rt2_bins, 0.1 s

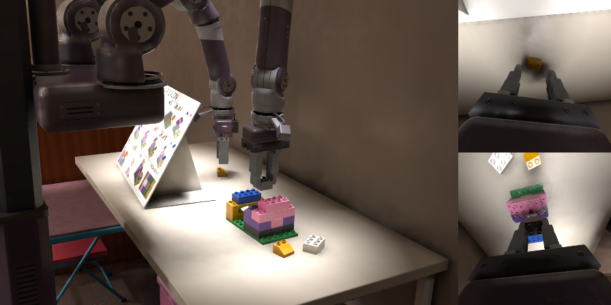R 347 -207 129, 0 5 -100, -100 0 0, 30. L 462 197 59, 1 0 -100, 37 93 0, 51. Base. Camera -232 -1086 481, 47 84 -27, 87 -48 2

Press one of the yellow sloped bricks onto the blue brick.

0 131 122 126 128 128 129 198 128 128 128 128 128 128 115 128 128 128
